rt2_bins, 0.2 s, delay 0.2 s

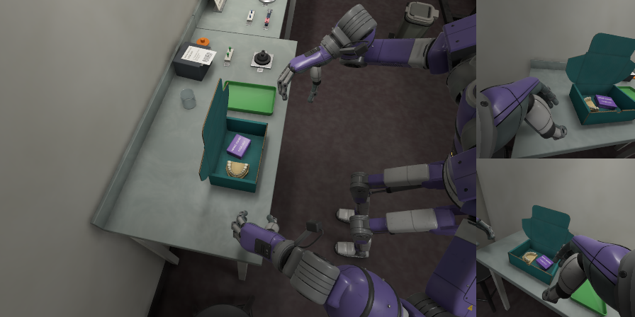R 504 -43 191, 4 41 -91, 98 15 11, 58, tips 15 6 125, 21 79 125, 4 78 125, -12 78 122. L 553 299 105, 8 -66 -75, -99 -12 0, 48, tips 15 -15 124, 21 -78 126, 4 -79 125, -12 -79 122. Base. Camera 551 501 765, 11 -48 -87, -98 -21 -1

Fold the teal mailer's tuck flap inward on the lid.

0 159 150 148 119 126 119 174 128 133 128 128 127 128 128 128 128 128 128 128 132 97 133 133 127 122 195 128 124 128 128 129 128 128 128 128 128 128 128 128 128 128
